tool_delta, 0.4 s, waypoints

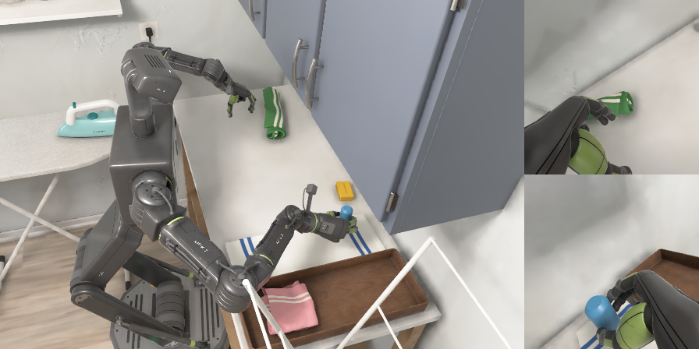R 298 1082 968, 47 51 72, 83 2 -55, 30, tips 15 21 124, 24 67 126, 6 66 125, -10 43 55, -22 42 50. L -44 1057 1482, -1 100 0, -89 -1 -46, 71, tips 15 -4 124, 23 -89 126, 7 -90 125, -10 -40 66, -21 -39 59. Base. Camera 1228, 2 68 73, 100 -4 0

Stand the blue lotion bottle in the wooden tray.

R507600489499501498486t501522495i498486496m500492497r500500500l501499500 L499499500500500500501t500501500i500500500r500499500l500500500 B500500500
